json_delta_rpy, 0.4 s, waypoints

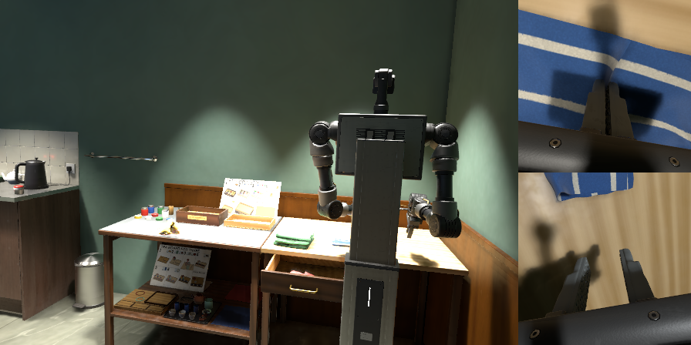R 355 -196 912, 37 9 -92, 93 3 38, 33. L 409 33 815, 16 1 -99, 1 -100 -1, 2. Base. Camera -1644 58 1423, 95 28 -12, 28 -96 3

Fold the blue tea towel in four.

{"right": {"position": {"x": 0.6, "y": 0.1, "z": -0.2}}, "left": {"position": {"x": -0.9, "y": 0.9, "z": 3.4}, "rotation": {"roll": 0.1, "pitch": 0.0, "yaw": 0.0}, "grip": 0.03}}
